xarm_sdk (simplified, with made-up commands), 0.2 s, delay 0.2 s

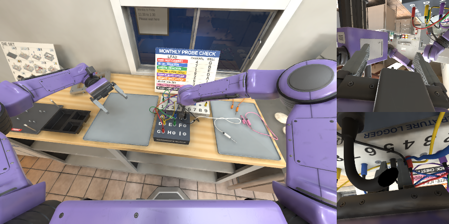R 616 -102 74, 57 -7 -82, 13 99 0, 21. L 477 235 217, -56 -74 -36, 76 -64 13, 94. Base. Head 0 52. Camera 126 0 595, 62 0 -78, 0 -100 0
right.set_servo_cartesian([615.7, -101.7, 74.4, -179.9, 34.9, 172.7])
right.set_gripper_position(187)
left.set_servo_cartesian([477.1, 235.3, 217.2, 160.6, 67.5, 32.0])
left.set_gripper_position(850)
base.move(0.0, 0.0, 0.0)
head.move(-0.1, 51.5)

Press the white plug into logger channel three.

right.set_servo_cartesian([586.0, -102.9, 126.3, -182.5, 29.1, 168.8])
right.set_gripper_position(270)
left.set_servo_cartesian([476.8, 235.2, 217.2, 160.5, 67.4, 32.0])
head.move(-0.1, 51.4)
